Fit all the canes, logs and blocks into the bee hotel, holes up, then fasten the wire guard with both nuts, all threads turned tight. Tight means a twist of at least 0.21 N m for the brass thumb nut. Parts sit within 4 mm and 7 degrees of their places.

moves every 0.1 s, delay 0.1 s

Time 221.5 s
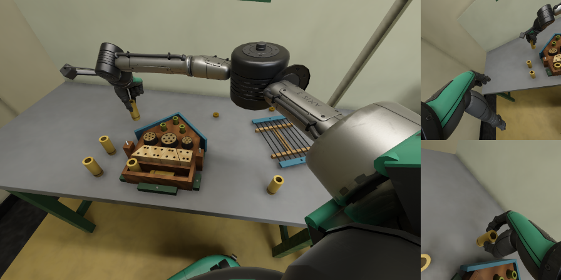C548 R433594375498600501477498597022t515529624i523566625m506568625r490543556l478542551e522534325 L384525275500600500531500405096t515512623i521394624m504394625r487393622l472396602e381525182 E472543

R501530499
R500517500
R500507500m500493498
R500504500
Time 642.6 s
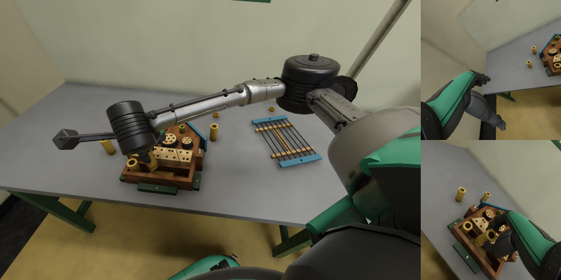C548 R461590321497600501476499597023t515529624i523567626m507566625r490543556l478541551e548539330 L384525275500600500531500405096t515512623i521394624m504394625r487393622l472396602e381525182 E472543

R493471504
R484464510
R468470519t501511498i499494499m500496499
R453484525499500500500t502513497i499492499m500495499e464489497
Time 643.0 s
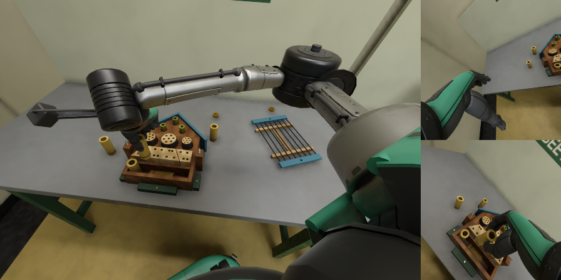C548 R457578324497600501476498597023t515529624i523567625m507566625r490543556l478541551e545536330 L384525275500600500531500405096t515512623i521394624m504394625r487393622l472396602e381525182 E472543

R443495522i499492498m500495498
R439498514500500501500t501512497
R438500499t501509497i499494498m500496498
R440503486501500502500t501508498m500497499e445500478
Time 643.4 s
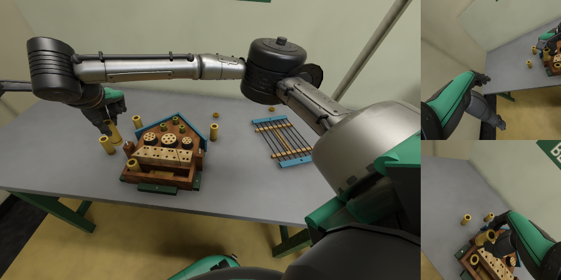C548 R434576331498600499476500597023t515529624i523567625m507566625r490543556l478541551e528533327 L384525275500600500531500405096t515512623i521394624m504394625r487393622l472396602e381525182 E472543

R448516480e452505476
R458531482501500502500t501510497e463512478
R475546489t501511497i499493498m500496499e477520484
R490554496e492525492
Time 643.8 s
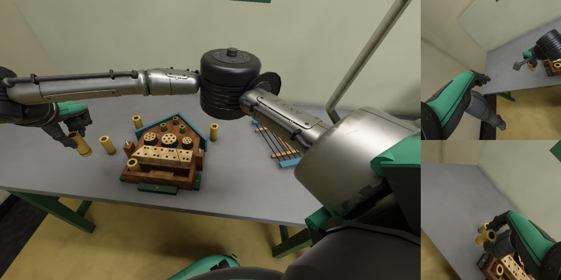C547 R414584325496600500476499597023t515529624i523567625m507566625r490543556l478541551e508534318 L384525275500600500531500405096t515512623i521394624m504394625r487393622l472396602e381525183 E472543

R499550500500500501500t501512497e499524496
R501541500e501524496
R501526500e502520496
R501515499e502515497
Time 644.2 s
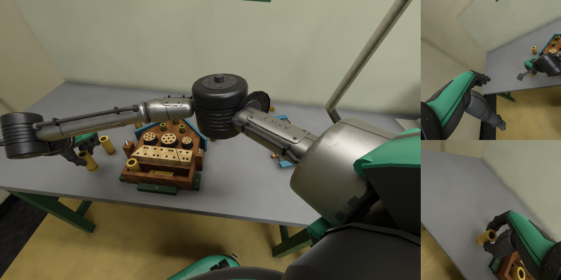C548 R413602324496600500476499597023t515529624i523567625m507566625r490543556l478541551e505544315 L384525275500600500531500405096t515512623i521394624m504394625r487393622l472396602e381525182 E472543

R500507500
R500504500
hold
R501500500
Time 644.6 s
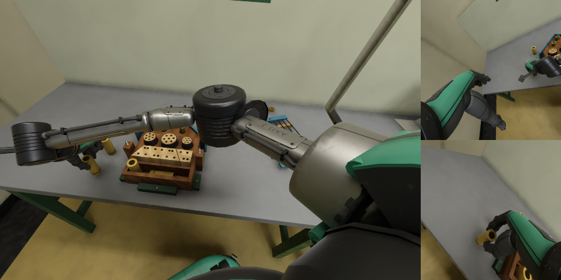C548 R413606324496600500476499597023t515529624i523567625m507566625r490543556l478541551e506548314 L384525275500600500531500405096t515512623i521394624m504394625r487393622l472396602e381525182 E472543

R501500500
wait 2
R500502500500500499500
R499505500
R499506500500500499500
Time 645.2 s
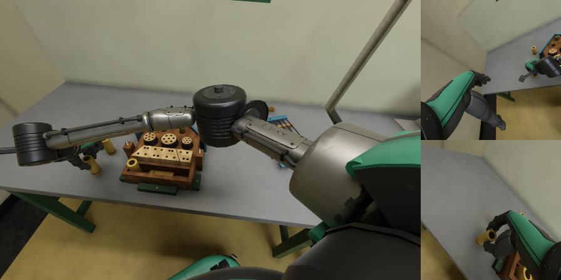C548 R413606324496600500476499597023t515529624i523567625m507566625r490543556l478541551e506548314 L384525275500600500531500405096t515512623i521394624m504394625r487393622l472396602e381525182 E472543

R500505500500500499500
R500504499
hold
hold
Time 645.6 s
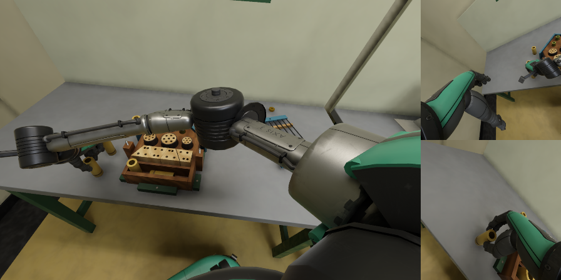C548 R413608324497600500476499597023t515529624i523567625m507566625r490543556l478541551e505549313 L384525275500600500531500405096t515512623i521394624m504394625r487393622l472396602e381525182 E472543

hold
Rt501505499i500496499m500498499
Rt501500500i500499500m500499500
Rt500499500i500501500m500501500
Rt500499500i500502500m500502500
